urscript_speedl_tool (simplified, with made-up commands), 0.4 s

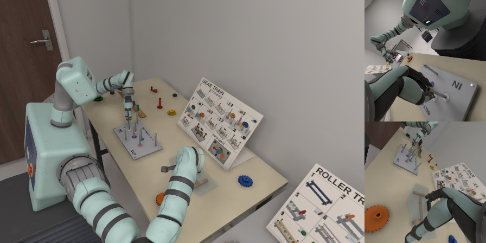R 48 680 599, 0 100 0, 2 0 100, 81, tips 13 -10 103, 18 89 104, 3 90 105. L -229 715 993, 2 100 -2, -28 2 96, 7, tips 12 -29 104, 19 -50 105, 5 -47 105. Base. Camera 807, 4 59 81, 100 -7 0

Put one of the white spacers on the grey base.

right: speedl(in_tool([0.000, 0.000, 0.000, 0.00, 0.00, 0.00]), a=5)
right: rq_move(0)
right: set_thumb([0.000, 0.000, 0.000])
right: set_index([0.000, 0.000, 0.000])
right: set_middle([0.000, 0.000, 0.000])
left: speedl(in_tool([0.002, 0.002, 0.079, 0.00, 0.00, 0.00]), a=5)
left: rq_move(255)
left: set_thumb([0.000, 0.000, 0.000])
left: set_index([0.000, 0.000, 0.000])
left: set_middle([0.000, 0.000, 0.000])
set_base([0.000, 0.000, 0.000])
